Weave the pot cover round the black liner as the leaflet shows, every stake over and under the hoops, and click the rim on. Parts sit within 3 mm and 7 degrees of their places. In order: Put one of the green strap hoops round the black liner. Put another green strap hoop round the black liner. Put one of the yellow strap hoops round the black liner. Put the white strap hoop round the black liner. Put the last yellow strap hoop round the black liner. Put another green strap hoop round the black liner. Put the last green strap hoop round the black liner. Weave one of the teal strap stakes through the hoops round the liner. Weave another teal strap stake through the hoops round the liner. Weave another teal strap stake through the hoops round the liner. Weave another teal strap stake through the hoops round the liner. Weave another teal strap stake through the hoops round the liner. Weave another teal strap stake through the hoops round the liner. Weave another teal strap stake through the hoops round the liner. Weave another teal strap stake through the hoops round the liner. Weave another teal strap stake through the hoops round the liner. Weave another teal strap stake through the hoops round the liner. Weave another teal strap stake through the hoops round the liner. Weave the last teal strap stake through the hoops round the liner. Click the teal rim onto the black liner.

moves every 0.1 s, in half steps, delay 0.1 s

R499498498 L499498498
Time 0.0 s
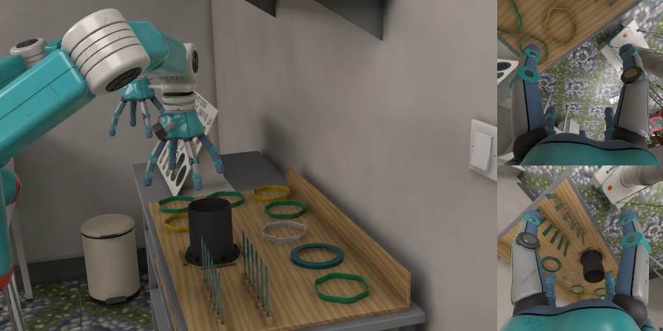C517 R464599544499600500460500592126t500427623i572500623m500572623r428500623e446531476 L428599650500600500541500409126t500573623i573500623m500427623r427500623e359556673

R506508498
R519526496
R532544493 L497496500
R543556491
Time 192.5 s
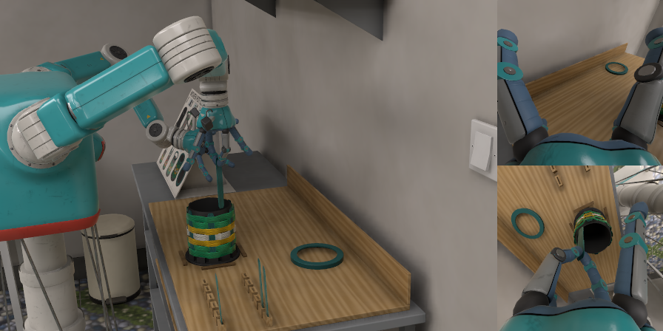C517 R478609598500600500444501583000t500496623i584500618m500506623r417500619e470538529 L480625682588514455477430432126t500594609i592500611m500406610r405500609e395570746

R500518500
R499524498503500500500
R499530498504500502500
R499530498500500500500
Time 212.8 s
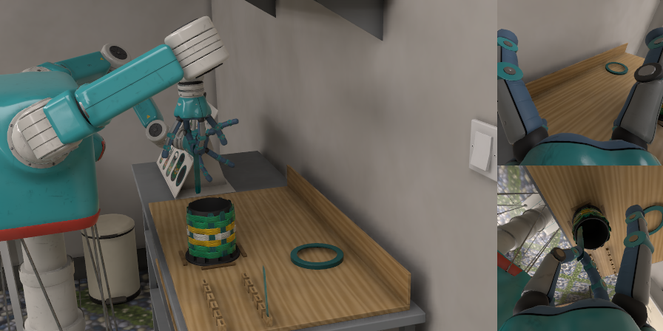C517 R464607619500600500556500417000t500495623i580500620m500506623r421500620e473539548 L480625682588514455477430432126t500594609i592500611m500406610r405500609e395570746

R497500500500500500500
hold
hold
R495508506
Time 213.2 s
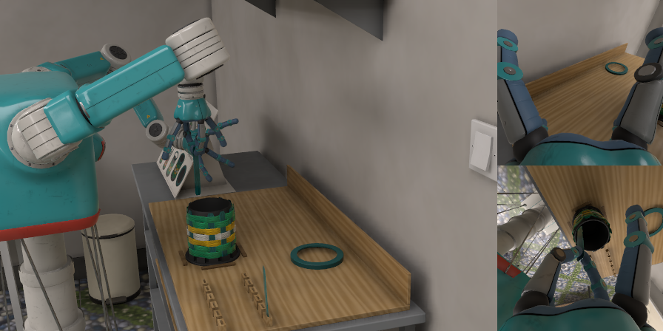C517 R464607619500600500556500417000t500495623i580500620m500506623r421500620e473540549 L480625682588514455477430432126t500594609i592500611m500406610r405500609e395570746

R491518514
R493522510
R497522502497500500500
R499524498496500498500
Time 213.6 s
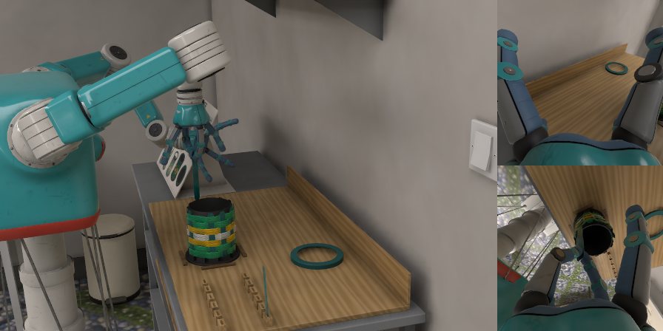C517 R462612621500600500556500417000t500495623i580500620m500506623r421500620e474541551 L480625682588514455477430432126t500594609i592500611m500406610r405500609e395570746

R500528500
R498530501
R497530500504500502500
R497530500501500502500
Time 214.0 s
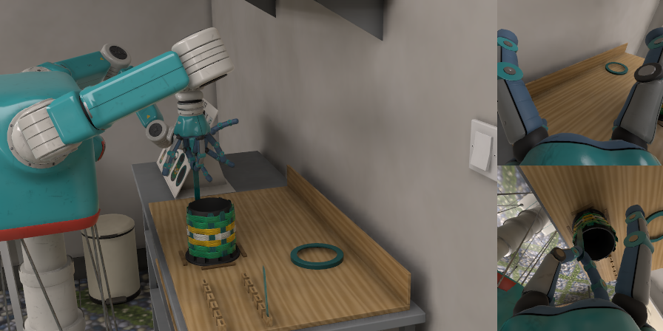C517 R463619621500600498556498417000t500495623i580500620m500506623r421500620e475544553 L480625682588514455477430432126t500594609i592500611m500406610r405500609e395570746

R499530498496500498500
R498530501499500498500
R500530500504500502500
R498530497502500499500
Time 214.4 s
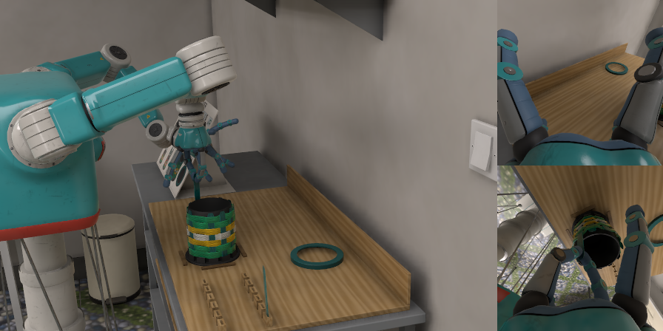C517 R463627621500600499556499417000t500495623i580500620m500506623r421500620e476550555 L480625682588514455477430432126t500594609i592500611m500406610r405500609e395570746

R499530498498500497500e500508517
R498530501500500500500
R500526500504500502500
R498520497
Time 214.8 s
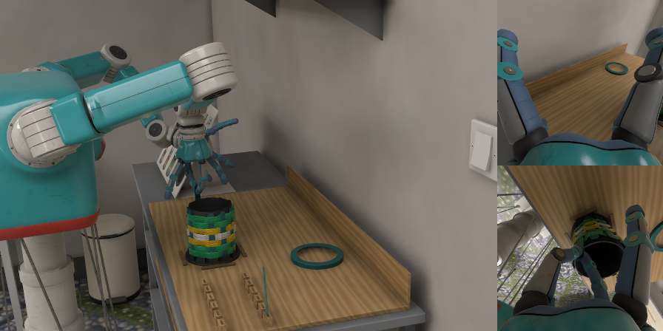C517 R463633621500600499556499417000t500495623i580500620m500506623r421500620e477551556 L480625682588514455477430432126t500594609i592500611m500406610r405500609e395570746

R499512498
hold
hold
hold
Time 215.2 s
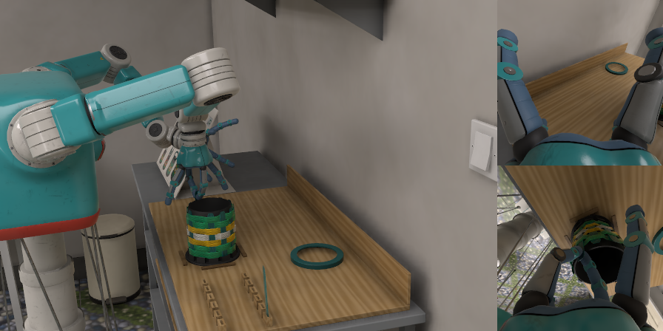C517 R463636621500600499556500417000t500495623i580500620m500506623r421500620e478554556 L480625682588514455477430432126t500594609i592500611m500406610r405500609e395570746

Rt500505497m500494497
R497498500t500502499m500498499
Rt500499500m500501500
Rt500498500m500502500
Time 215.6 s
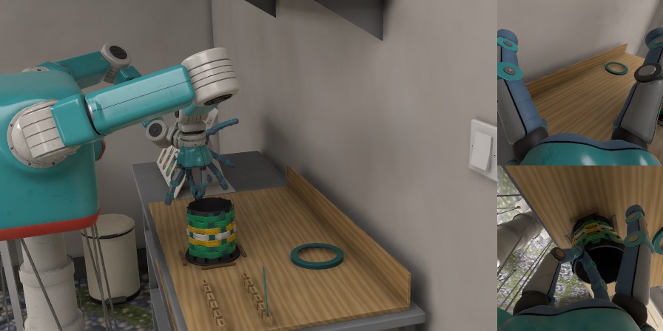C517 R463636621500600500556500417000t500495623i580500620m500506623r421500620e478554556 L480625682588514455477430432126t500594609i592500611m500406610r405500609e395570746

Rt500497500m500504500
Rt500496500m500505500
Rt500491500i508500495m500510501r492500495
Rt500493500i511500493m500511501r489500493
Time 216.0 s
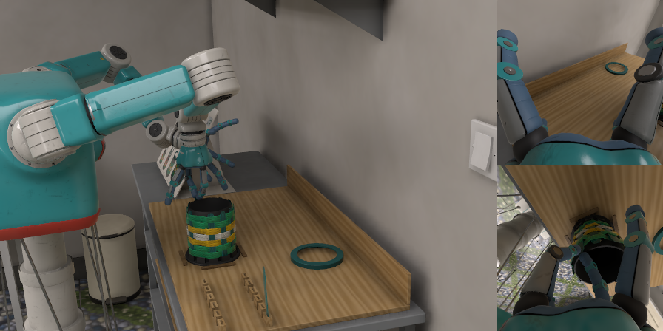C517 R462636621500600500556500417004t500491623i580500620m500508622r421500620e478554556 L480625682588514455477430432126t500594609i592500611m500406610r405500609e395570746

Ri511500493m500511501r489500493
Ri510500492m500504501r490500493
Ri507500494m500499500r492500494
Ri505500496
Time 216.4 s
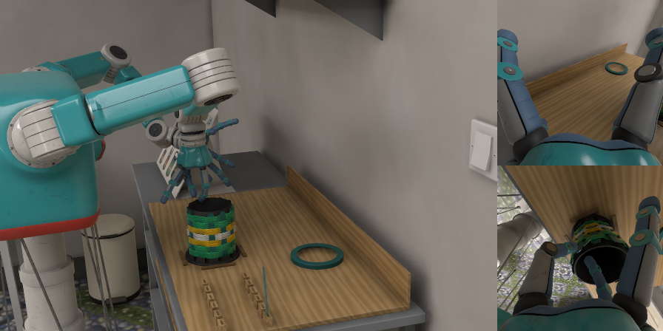C517 R463636621500600499556500417020t500485623i591500612m500518623r408500612e478554556 L480625682588514455477430432126t500594609i592500611m500406610r405500609e395570746

Ri504500497
hold
hold
R499474498500502500500
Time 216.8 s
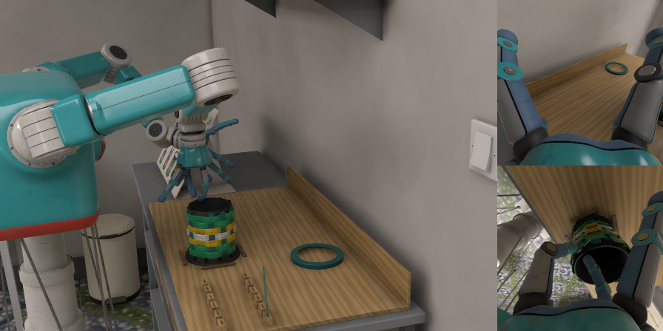C517 R463636621500600499556500417017t500485623i597500608m500516623r404500609e478554556 L480625682588514455477430432126t500594609i592500611m500406610r405500609e395570746

R501456492500506500500
R513464463500520500500
R525480432500538500500
R534494411500552500500
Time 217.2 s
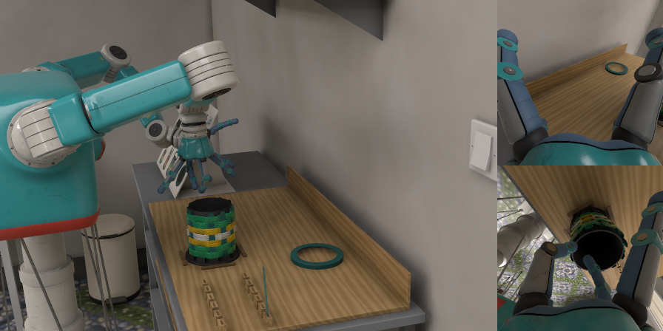C517 R465629616500600499546500411017t500485623i597500608m500516623r404500609e477550551 L480625682588514455477430432126t500594609i592500611m500406610r405500609e395570746

R538500403500556500500
R538502403500558500500e483490403
R538502403500558500500
R538500403500558500500
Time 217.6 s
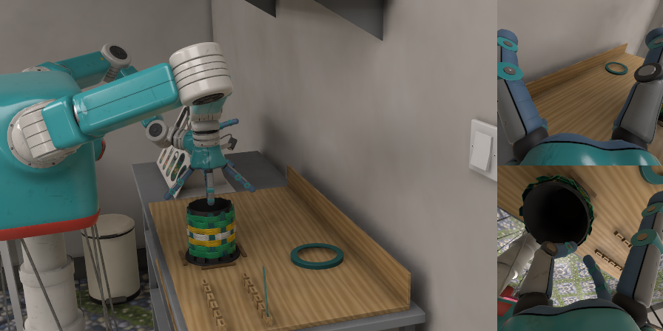C517 R473630594500600500505500400017t500485623i597500608m500516623r404500609e475548530 L480625682588514455477430432126t500594609i592500611m500406610r405500609e395570746

R538500400500558500500
R538502400500558500500
R536502401499556498500
R538500403497556500500e455498432
